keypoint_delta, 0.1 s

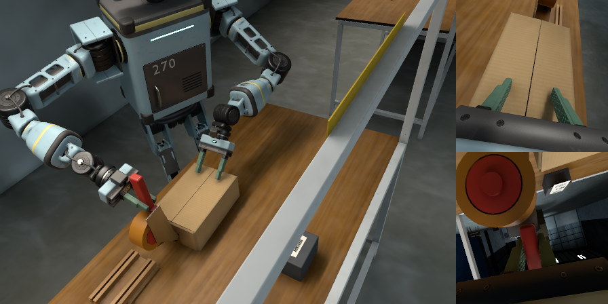R -287 718 657, 83 33 -46, 50 -6 86, 22. L -153 851 899, -37 68 -63, -86 0 51, 70. Base. Camera 967, -6 65 76, 100 10 0

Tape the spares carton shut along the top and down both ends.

R505485508513497521491499483 L501503501501502500501502501 B500500500
